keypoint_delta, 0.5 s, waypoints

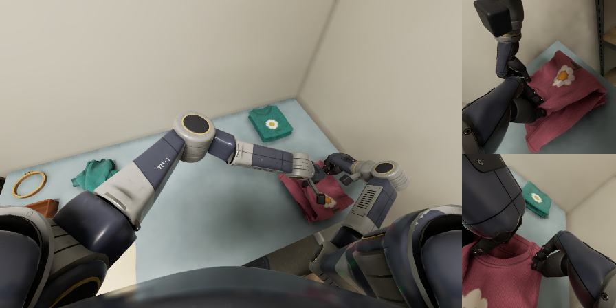R 401 648 319, -4 100 5, -27 -5 96, 0, tips 16 39 126, 21 50 126, 8 49 126, -13 47 122, -28 49 110. L 299 635 253, 0 100 0, -94 0 -35, 0, tips 14 -38 126, 20 -54 126, 1 -51 127, -13 -47 121, -28 -49 109. Base. Head 0 58. Camera 730, 0 85 53, 100 0 0

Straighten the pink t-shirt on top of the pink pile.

R496503517501500500501500500t503537481i498480491m497490494r500500500l500500500 L487504521501499499501499499t505462481i499520491m504513493r500500500l500499500 B500500500
